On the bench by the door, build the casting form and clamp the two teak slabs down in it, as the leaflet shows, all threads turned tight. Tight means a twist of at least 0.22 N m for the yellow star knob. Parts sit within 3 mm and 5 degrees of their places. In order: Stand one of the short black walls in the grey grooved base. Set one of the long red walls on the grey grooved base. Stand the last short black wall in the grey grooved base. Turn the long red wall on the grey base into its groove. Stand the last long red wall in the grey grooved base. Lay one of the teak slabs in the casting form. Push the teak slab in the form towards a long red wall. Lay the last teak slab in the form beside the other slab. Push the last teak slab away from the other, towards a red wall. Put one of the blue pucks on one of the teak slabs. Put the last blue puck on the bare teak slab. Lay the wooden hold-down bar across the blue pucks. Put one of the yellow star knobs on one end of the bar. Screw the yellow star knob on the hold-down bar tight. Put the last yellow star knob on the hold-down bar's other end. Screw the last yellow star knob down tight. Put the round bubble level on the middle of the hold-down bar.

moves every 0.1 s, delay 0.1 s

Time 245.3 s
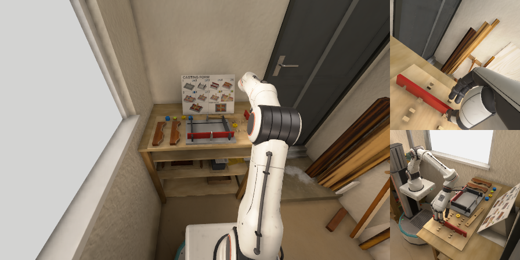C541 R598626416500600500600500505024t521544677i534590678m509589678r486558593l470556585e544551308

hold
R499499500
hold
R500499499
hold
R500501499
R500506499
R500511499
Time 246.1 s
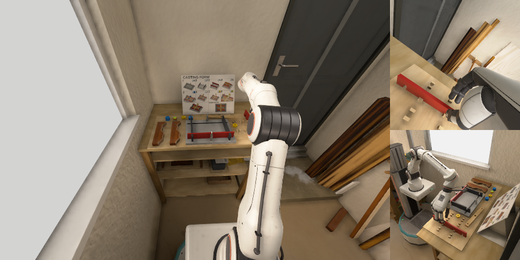C541 R598627417500600500600500505024t521544677i534590678m509589678r486558593l470556585e544551309

R500515499
R500515499
R500513499
R500507499t500505500i500494500m500495500
R500503499
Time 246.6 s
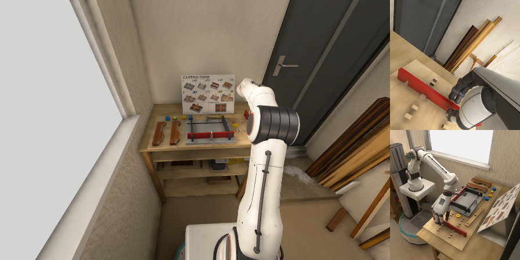C541 R598635416500600499600500505019t521546677i534587679m509587678r486558593l470556585e545552310

R500500499t500505500i500493499m500495500
Rt500505500i500493499m500495500
Rt500505500i500494500m500495500
Rt500505500m500495500
Rt500500499i500501500m500495500
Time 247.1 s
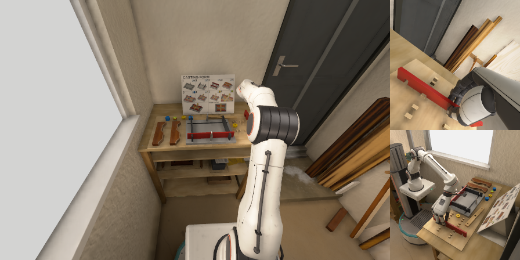C541 R598635416500600500600500505007t521551677i534580679m509580678r486558593l470556585e545552310

Rt500503499i499497499m500499500
Rt501514495i498492497m499495497r500500498l500500498
Rt502527491i497487496m499491495r500500496l500500496
Rt504534487i497484494m499486493r500500496l501500496
Ri497483493r500500496l501501496
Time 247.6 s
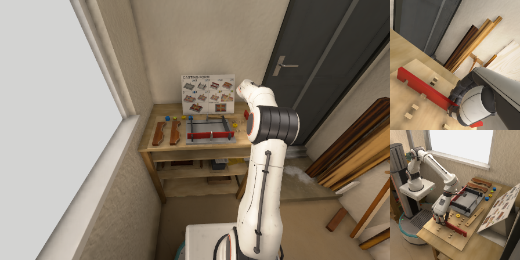C541 R598635416500600500600500505004t521554676i534579678m509579678r486558590l470556581e545552310

Rm499486492r500500496l501501496
R500494499t503531487r500500496
R499485499r499501496l500501497
R499472499m498486493r499501496l500501497
R499458500500499500500
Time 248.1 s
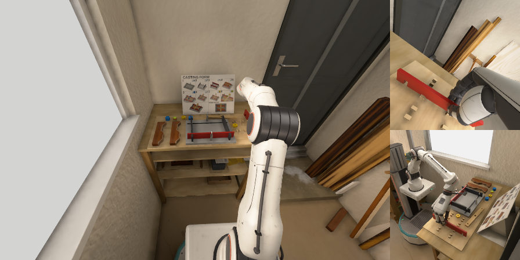C541 R598627416501600500600499505003t521554676i534578678m510579677r486558583l470558576e544551309

R494451501500496500500r500501496l500501497
R485451502500491501500
R478463503500486501500
R473479504501483500500r500502499l500501499
R471493505501481500500
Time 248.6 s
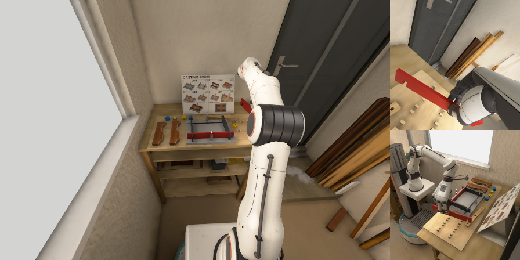C541 R589608418500600499597500525003t521554676i534578678m510579677r486559580l469559573e541546303

R471497505501481500500
R471498505501481501500
R470499504501481501500
R470499504501481501500
R470499505501481501500
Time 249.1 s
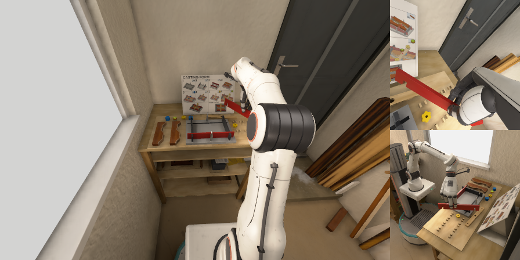C541 R573608422500600499581500558003t521554676i534578678m510579677r486560580l469559573e538542295

R471499505501481501500
R471500505501481501500
R471499505502481501500
R471499505501481502500
R471499505501481502500
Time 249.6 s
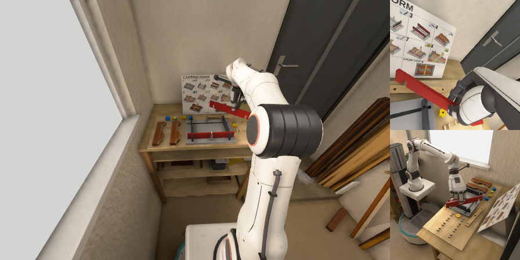C541 R557608425500600499555501583003t521554676i534578678m510579677r486560580l469559573e536540291

R471499505501481501500
R470499504501481501500t504531488r499501499
R471499505501481502500
R472500505501481502500
R471500505501481502500
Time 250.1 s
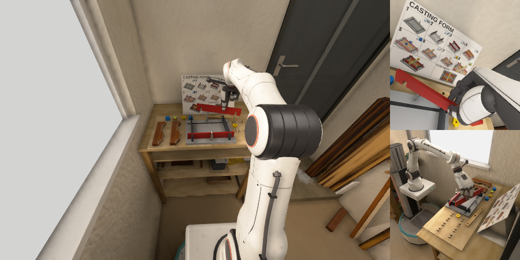C541 R540608428500600499522501598004t521554676i534578678m510579677r485561579l469559573e535540291

R471505505501482502500
R473514505500483502500
R480521503500487501500
R490522502501493501500
R496516500501497502500
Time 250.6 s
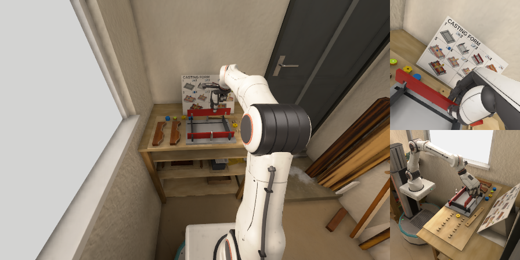C541 R528616431499600499495501600004t521554676i534578678m510579678r485561579l469559573e534541295

R500508499
hold
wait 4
R501499499
hold
hold
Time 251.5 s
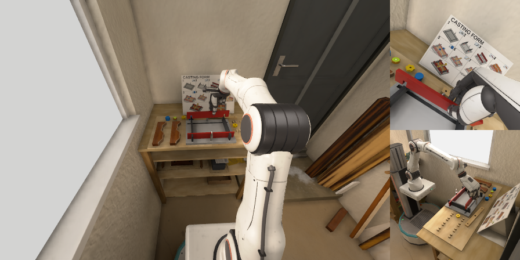C541 R528618431498600500494500600004t521554676i534578678m510579678r485561579l469559573e535541295

Rt505531488i495482493
hold
R500500498
R500504498501502500500
R500508499501503500500
R501514499501503500500
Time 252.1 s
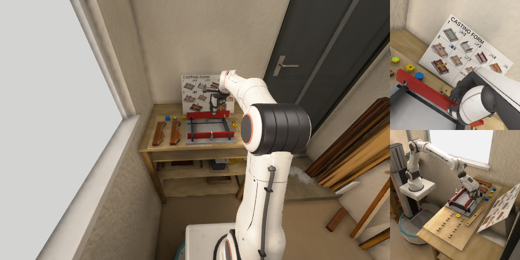C541 R528620431498600500497499600004t521554676i533578679m510579677r485561579l469559573e534541295

R501518499
R501517499
R501513499
R501511499
R500510499
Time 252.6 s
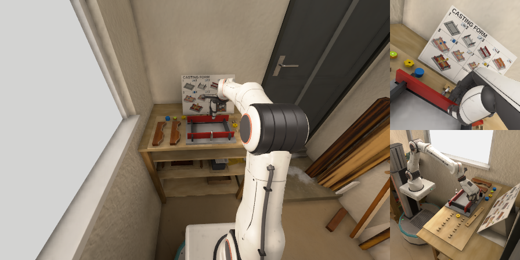C541 R528628431498600501498499600004t521554676i533578679m510579678r485561579l469559573e534542296

R500509499
R500508499
hold
R501501499
hold
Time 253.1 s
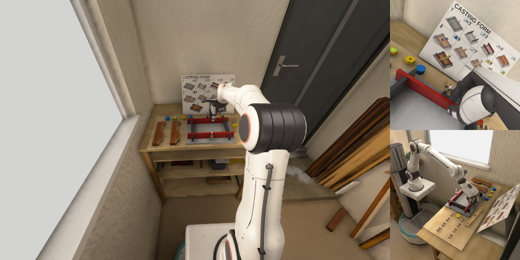C541 R528633431498600501498499600004t521554676i533578678m510579678r485561579l469559573e534542297

hold
Rt504523492i498486495m499489495
R500500499t501508497i499495498m499496498
Rt500499500i500501500m500501500
Rt500499500i499502500
R500499499t500499500i500502500m500502500
R501497499t500499500i500502500m500502500
R501491499t500495500i500507500m500506500r500499502l500499502
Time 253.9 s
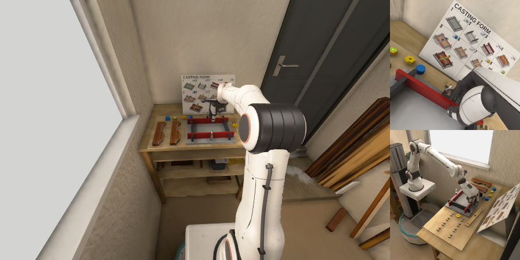C541 R528633431498600501498499600009t521551677i533581679m509581678r485561579l469559573e534542297

R501484499t500494500m500507500l500500504
R500481499t500496500m500504500r500497508l501499505
R500484499r500498505l502497508
R500491499r501496506
R501496499i501500499r500498505l500499503
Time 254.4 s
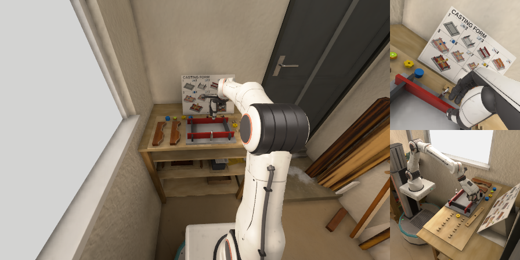C541 R528625431498600501498499600020t521545677i533587679m509587678r486558587l469557580e534541295

Rl500500503
Rr500500503
hold
Rt500494502i499509503m499496497r500500501
Rt500475504i498529505m498480479
